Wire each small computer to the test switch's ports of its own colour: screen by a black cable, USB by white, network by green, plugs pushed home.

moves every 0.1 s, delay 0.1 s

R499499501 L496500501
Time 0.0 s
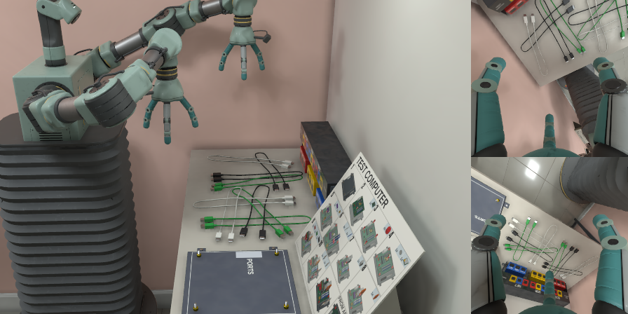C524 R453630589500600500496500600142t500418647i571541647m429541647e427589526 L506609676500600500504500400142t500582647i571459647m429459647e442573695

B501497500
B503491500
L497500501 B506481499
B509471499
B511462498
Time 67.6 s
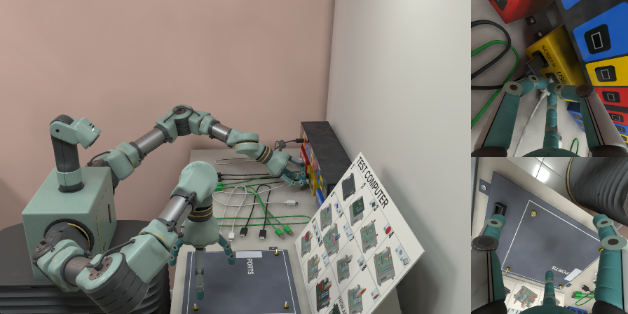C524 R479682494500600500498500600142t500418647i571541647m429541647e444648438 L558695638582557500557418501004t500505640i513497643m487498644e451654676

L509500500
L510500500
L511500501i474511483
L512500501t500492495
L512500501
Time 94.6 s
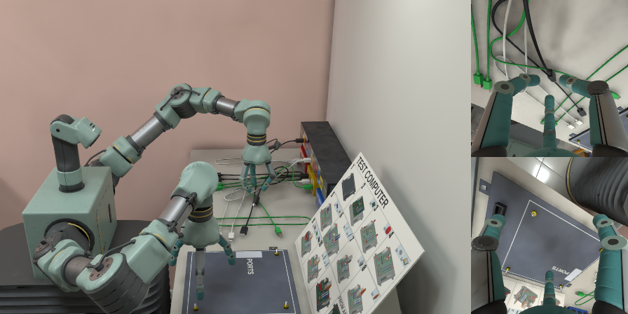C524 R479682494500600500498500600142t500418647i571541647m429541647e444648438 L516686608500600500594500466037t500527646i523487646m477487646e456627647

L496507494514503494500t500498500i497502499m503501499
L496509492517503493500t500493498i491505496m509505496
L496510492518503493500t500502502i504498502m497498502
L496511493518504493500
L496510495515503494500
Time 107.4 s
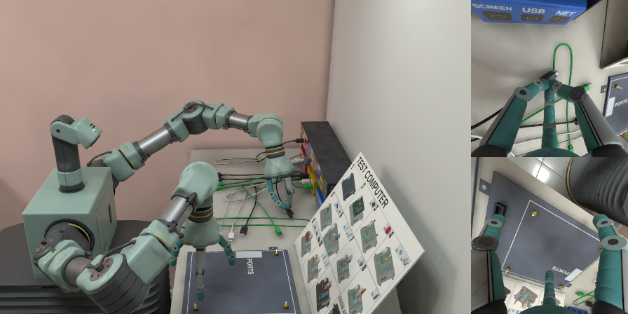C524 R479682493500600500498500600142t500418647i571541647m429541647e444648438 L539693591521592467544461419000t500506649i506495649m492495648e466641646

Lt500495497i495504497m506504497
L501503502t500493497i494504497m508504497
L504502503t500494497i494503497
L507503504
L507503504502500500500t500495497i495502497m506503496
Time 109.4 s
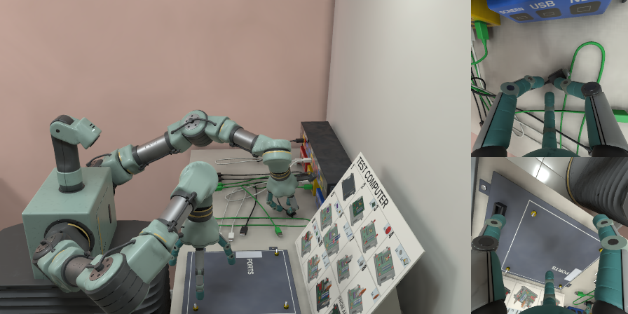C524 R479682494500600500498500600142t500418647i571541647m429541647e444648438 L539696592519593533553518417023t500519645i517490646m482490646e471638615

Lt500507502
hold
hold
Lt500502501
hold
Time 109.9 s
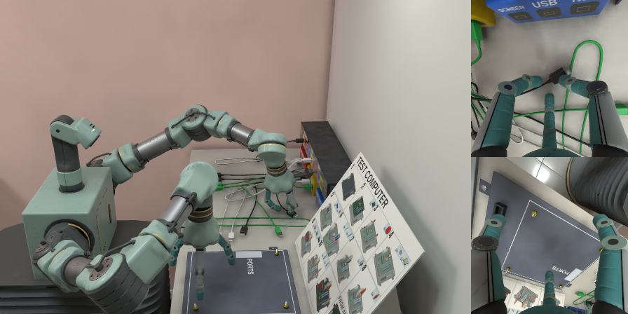C524 R479682493500600500498500600142t500418647i571541647m429541647e444648438 L539696593522595524551510415030t500526646i519489646m481489646e470637622

Lt500501501
L500502502498499500500t500500501
L505504501485496499500t500499501
L510506501470493499500t500499501
L511508501463495498500
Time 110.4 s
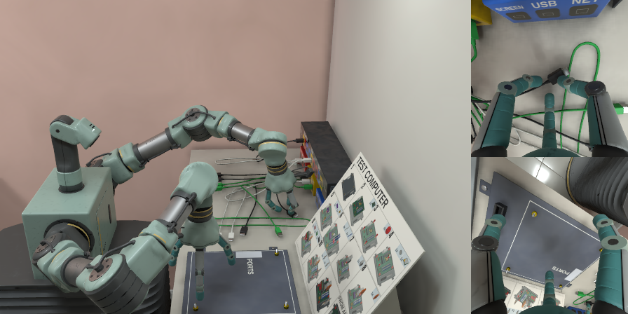C524 R479682493500600500498500600142t500418647i571541647m429541647e444648438 L539696593522595520552506415029t500523646i519489646m481489646e470638624

L508507502466498498500t500502502
L504505501478501497500
L501501500489501498500t500500501
L500501499495500499500t500495498i495502498m504502499
L500501499495500499500t500492497i493504497m506504498
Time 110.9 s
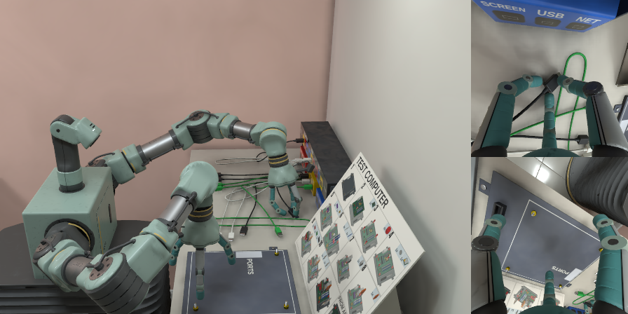C524 R479682494500600500498500600142t500418647i571541647m429541647e444648438 L542698592524595481554470422028t500523648i519489646m482489646e470648643

L499500501488500497500t500498499i499500500m500500501
L498499503481501495500i501500501m498499502
L497499505477501491500m497499502
L497499505477500488500i500500501m497499502
L497500504478500486500t500501500
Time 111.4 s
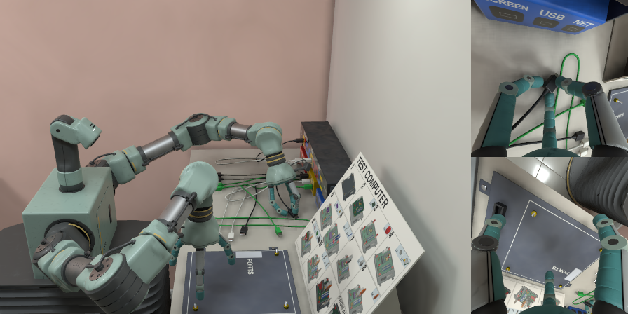C524 R479682494500600500498500600142t500418647i571541647m429541647e444648438 L542698591530587461551451430023t500520646i518490646m484491646e468654653

L497500502479500485500
L498500502479500484500i501499501m498498501
L498500502480500485500
L498500502486500489500m498498501
L498499501
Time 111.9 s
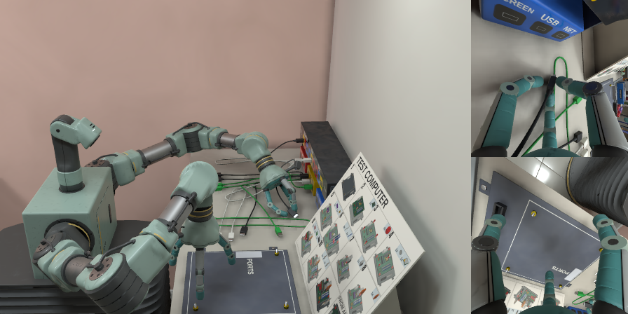C524 R479682494500600500498500600142t500418647i571541647m429541647e444648438 L542698592546563438537422449025t500521646i518490647m482490647e461669671

L499499500497500498500
hold
L499499500i500499500
hold
L499499500501500499500t500501500i501498500m498497500
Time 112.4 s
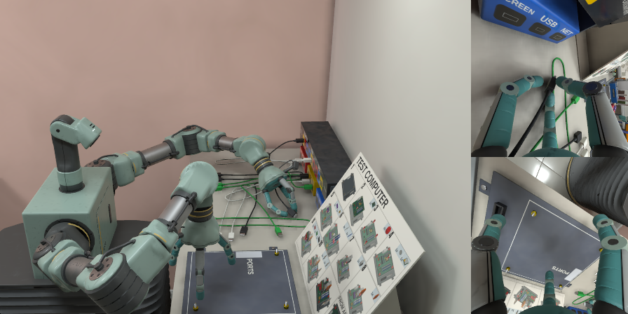C524 R479682494500600500498500600142t500418647i571541647m429541647e444648438 L542698592548559435535419453025t500521646i518490647m482490647e459673673

L499497499507501496500
L499496497514502493500i502498500
L498495495519502490500
L498495494521503489500i500500499
L498496494521503488500m500497500
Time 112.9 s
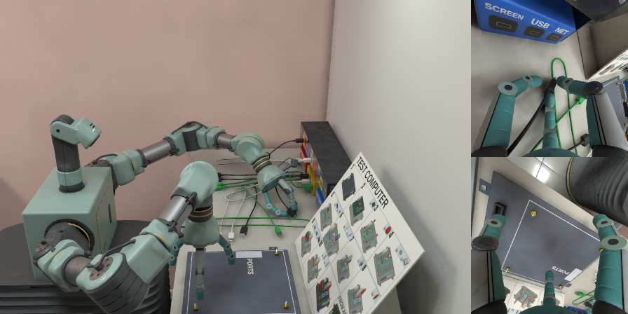C524 R479682494500600500498500600142t500418647i571541647m429541647e444648438 L542697591552564444527425440028t500522646i519488647m480489647e460668672

L499496494521503488500
L498497493521502488500
L498497494519502489500
L498498496514502492500
L499499498507501496500m500498501
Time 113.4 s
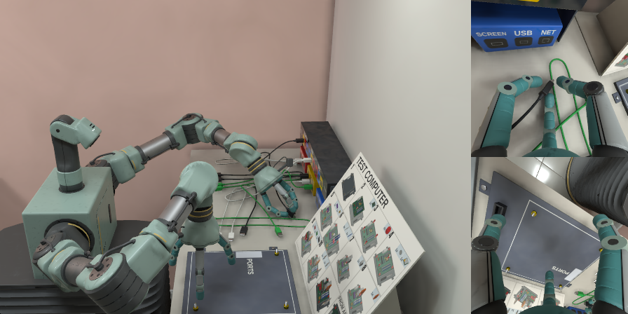C524 R479682494500600500498500600142t500418647i571541647m429541647e444648438 L542696589562569462513444418028t500522646i519489646m481489646e461658667

hold
hold
hold
L499493501499499504500
L499487501498498509500
L500482501496497516500m499499500
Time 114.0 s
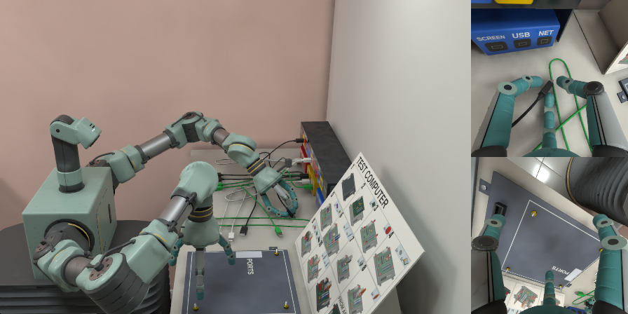C524 R479682494500600500498500600142t500418647i571541647m429541647e444648438 L542696589562570465512447416027t500522646i519489646m482488647e462656665

L501483502495496521500t500496500i498502501m503504500
L502487503494495524500i497502500m504504499
L501491503494495525500t500496500i496503500m504504500
L501494503494495524500t500495498i493504497m507505497
L500495502494496522500t500499500i499501500m501501500
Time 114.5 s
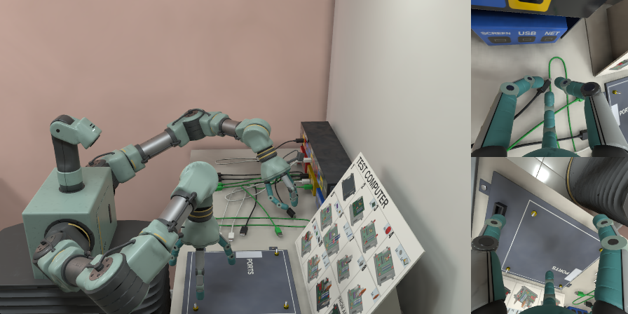C524 R479682494500600500498500600142t500418647i571541647m429541647e444648438 L542691590541583463534448421020t500518646i516490646m484491647e465651657

L500496502496498514500
L499498501498499507500
hold
hold
hold
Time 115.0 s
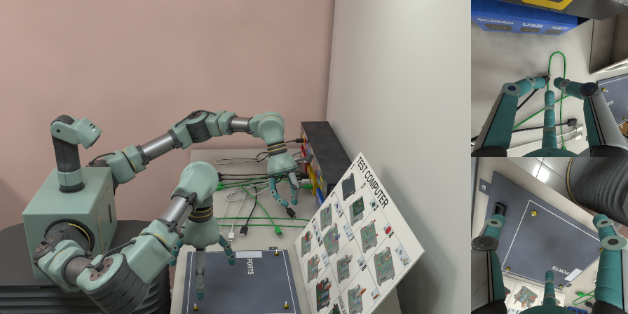C524 R479682494500600500498500600142t500418647i571541647m429541647e444648438 L542690590525588459546452425017t500517646i515492646m486492646e468651650

L501502502504499501500t500496500i497502500m503502500
L502505503508499502500i496502500m504502500
L503508503509498503500t500495500i496502500m504502500
L502509502507499502500t500495500i496502500m504502500
L501509502t500495500i496502500m504503500
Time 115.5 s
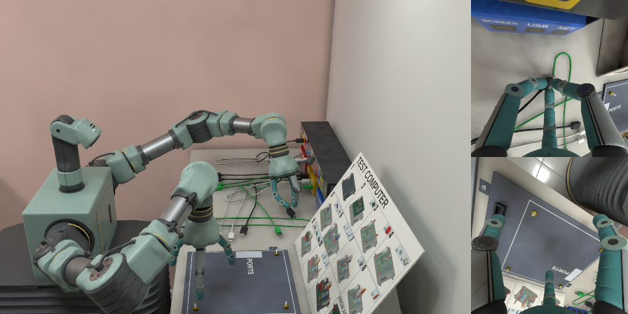C524 R479682494500600500498500600142t500418647i571541647m429541647e444648438 L543692591523591467549460423009t500512646i511493646m489494647e469649647

L499508502t500495500i496502500m504503500
L499506501t500495500i496503500m505503500
L498503500i496503500m504502500
L496502499t500497499i498501499m502500499
L494502498t500494497i494503496m506502497
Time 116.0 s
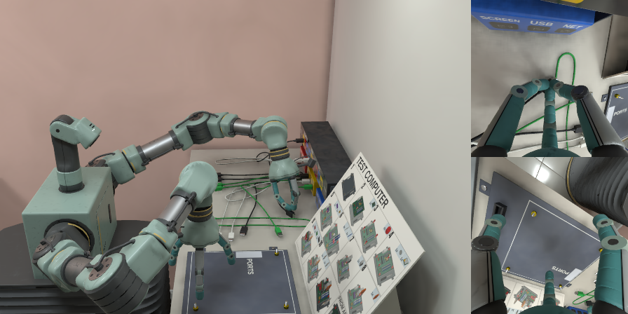C524 R479682494500600500498500600142t500418647i571541647m429541647e444648438 L543694591523592469549461422000t500508648i508496648m494497647e470650646

L491502497
L490501497501500501500t500494497i494503497
L489502496505499501500t500495497m504502498
L490503496512499502500m504501498
L492505495520499504500
